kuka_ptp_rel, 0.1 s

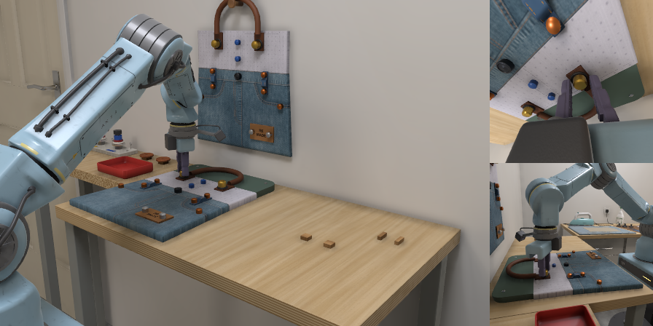R joints 0 52 37 75 -53 75 -134, 641 210 41, 0 0 -100, 44 90 0, 26. Torso joints 462. Camera -172 -667 393, 74 62 -27, 64 -77 -1

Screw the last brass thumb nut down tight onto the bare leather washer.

PTP_REL {A1 0.20, A2 0.64, A3 0.94, A4 -0.79, A5 -1.22, A6 0.96, A7 -8.14}
